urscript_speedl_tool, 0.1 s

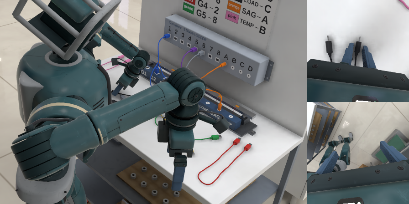R 104 679 749, 0 100 0, 5 0 -100, 110. L -68 1075 1637, -46 87 16, 32 -1 95, 24. Base. Camera 1090, 5 56 82, 100 -8 0

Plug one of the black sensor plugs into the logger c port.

speedl(in_tool([0.000, 0.000, 0.000, 0.00, 0.00, 0.00]), a=5) # right
rq_move(0) # right
speedl(in_tool([0.000, 0.000, 0.000, 0.00, 0.00, 0.00]), a=5) # left
rq_move(200) # left
set_base([0.000, 0.000, 0.00])
